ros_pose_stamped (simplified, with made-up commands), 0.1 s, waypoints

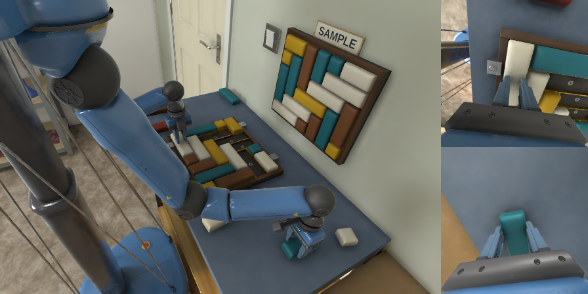R 495 -465 31, 0 0 -100, 6 100 0, 48. L 342 110 62, 5 -2 -100, 100 2 5, 22. Base. Camera 99 -677 741, 36 66 -66, 89 -45 4
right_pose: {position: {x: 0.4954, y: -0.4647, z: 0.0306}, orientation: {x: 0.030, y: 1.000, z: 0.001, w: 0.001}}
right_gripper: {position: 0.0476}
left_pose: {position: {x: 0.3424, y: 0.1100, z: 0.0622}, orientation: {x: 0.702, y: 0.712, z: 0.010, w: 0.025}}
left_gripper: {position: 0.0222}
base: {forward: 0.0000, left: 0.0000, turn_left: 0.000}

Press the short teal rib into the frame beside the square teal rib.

right_pose: {position: {x: 0.4954, y: -0.4647, z: 0.0606}, orientation: {x: 0.031, y: 1.000, z: 0.001, w: 0.003}}
right_gripper: {position: 0.0377}
left_pose: {position: {x: 0.3407, y: 0.1108, z: 0.0422}, orientation: {x: 0.701, y: 0.712, z: 0.016, w: 0.027}}
base: {forward: 0.0003, left: -0.0001, turn_left: 0.000}
